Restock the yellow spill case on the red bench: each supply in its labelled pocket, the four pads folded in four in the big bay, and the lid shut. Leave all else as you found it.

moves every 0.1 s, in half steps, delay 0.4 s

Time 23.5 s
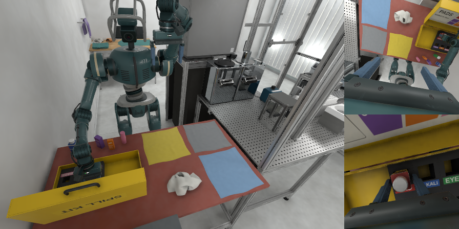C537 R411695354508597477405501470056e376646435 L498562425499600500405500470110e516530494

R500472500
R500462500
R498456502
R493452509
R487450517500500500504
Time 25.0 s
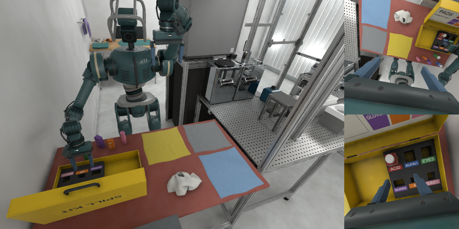C537 R398674369507597476404500473063e360648442 L498562425499600500405500470110e516530494

R454502552502506500500
R454500552500506500500
R454500554500506500500e442486551
R454500554500506502503e438476551
R454500554502506500500
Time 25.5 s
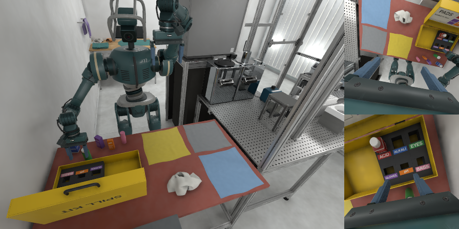C537 R386674384506597475402500478063e349651455 L498562424499600500405500470110e517529494

R454500552502506500500
R454502554500506500500
R454502554500506500500
R454500552500506500500
R454502552500506500500
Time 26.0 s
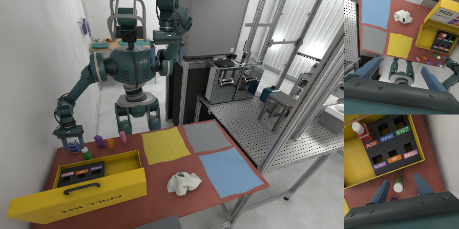C537 R374673398505597475401500484066e335648469 L498562425499600500405500470110e516529494

R458508552502506502500
R462512549502506502500
R467518543
R475522536
R482522528500500500500
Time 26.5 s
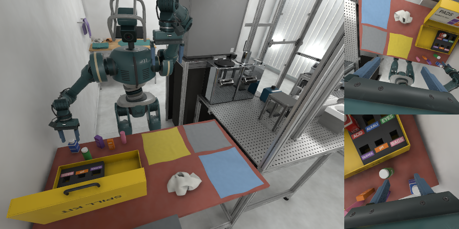C537 R361674412503596474401501489066e329647487 L498562424499600500405500470110e517529494

R486518523
R489514517
R491512513
hold
R498502504
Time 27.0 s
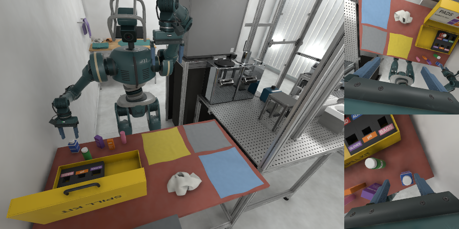C537 R354678422502597474400500491066e330648502 L498562425499600500405500470110e517529494

hold
hold
R498508500
R496518500500502500497
R494528502
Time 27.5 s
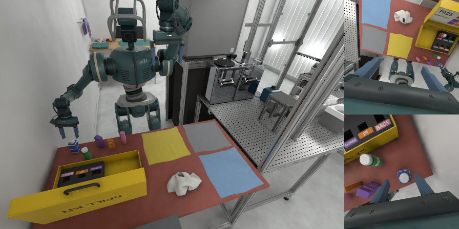C537 R353680424502597474400500491066e331648507 L498562424499600500405500470110e516529494

R494532502500504500500
R496536500
R496536500
R498536500
R498534500500500500497
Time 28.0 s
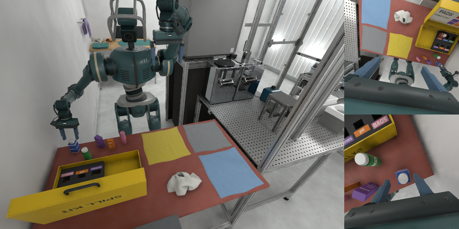C537 R352685424502597474400500492063e331648509 L498562424499600500405500470110e516529494

R500530500500500500497
R500522500
R500512500
hold
hold
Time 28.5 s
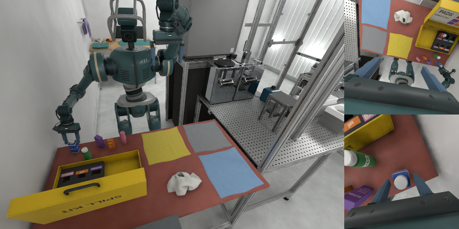C537 R351694425502597474400500494060e334650511 L498562425499600500405500470110e516529494

hold
hold
hold
R500500500500500500470
hold
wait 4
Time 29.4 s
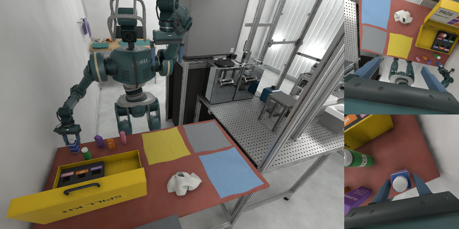C537 R351696425502597474400500494059e334651512 L498562425499600500405500470110e516529494

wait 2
R500492500
R500484500
R500476500
R500470500
R502462498
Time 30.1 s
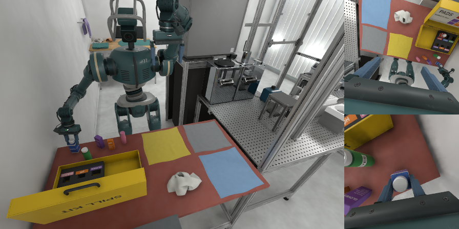C537 R351696425502597474400500494042e334651512 L498562424499600500405500470110e516529494

R504454496
R505448488
R508444477
R514448469
R519454460
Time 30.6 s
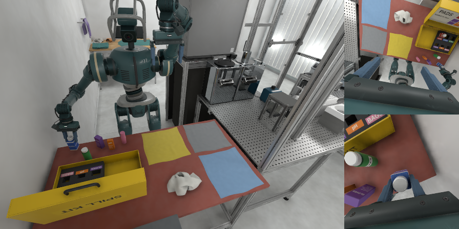C537 R351688425502597474400500494042e333649510 L498562424500600500405500470110e516529494

R526470452500496500500
R530482445500494500500
R534492443500492500500
R535496441500492500500
R535498441498492500500
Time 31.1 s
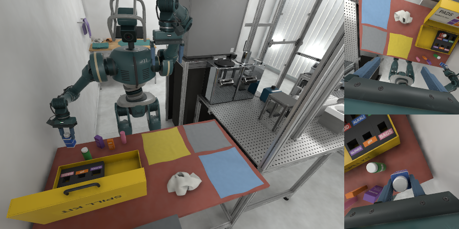C537 R355675417502597474400500493042e329648499 L498562424500600500405500470110e516529494

R535498441498492500500
R537500439500492498500
R537498439500492498500
R537498439500492500500
R537498441498492500500
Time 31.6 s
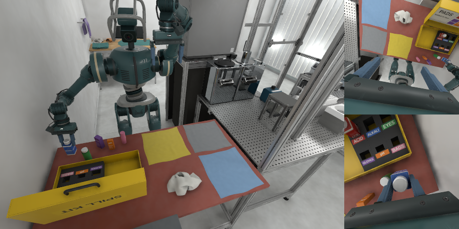C537 R364674401503597475401500486042e329645479 L498562424500600500405500470110e516529494

R537498441498494500500
R537498439500494500500
R537498439500492500500
R535498441498492498500
R535498441498492498500
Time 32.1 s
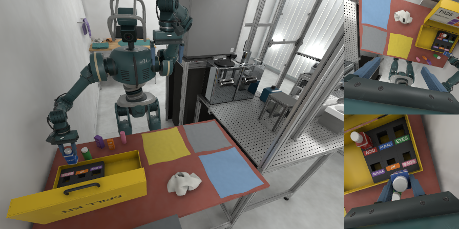C537 R374674385505597475402500479042e335645462 L498562424500600500405500470110e516529494

R535500441500492500500
R533504439
R533508437
R529512439
R528514444
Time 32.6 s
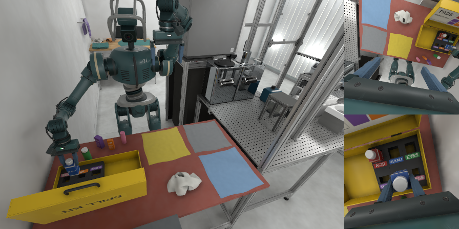C537 R383674369507597476404500472042e347644448 L498562424500600500405500470110e516529494

R522516452498500500500
R517518463
R510520475
R507520487
R504516494
